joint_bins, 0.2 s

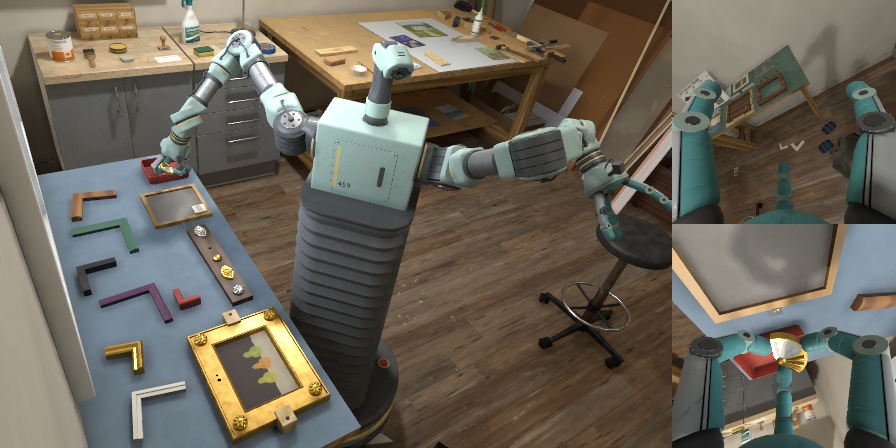R joints 66 142 -110 123 -139 59 -115, -39 -671 87, -8 -40 -91, 14 -91 38, 32, tips 0 -22 132, 25 13 132, -19 11 132. L joints 129 18 59 136 64 128 108, 198 620 441, 61 64 -46, 72 -70 -3, 142, tips 0 82 147, 71 -41 147, -71 -41 147. Torso joints 437. Base. Camera 1240 132 1053, -78 -13 -62, -25 96 12

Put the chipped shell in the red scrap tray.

119 124 115 90 184 96 78 30 128 128 128 128 128 128 128 128 128 128 128 128 128 128 128 128 255 128 128 128 128 128 128 128 128 128 128 128 128 128
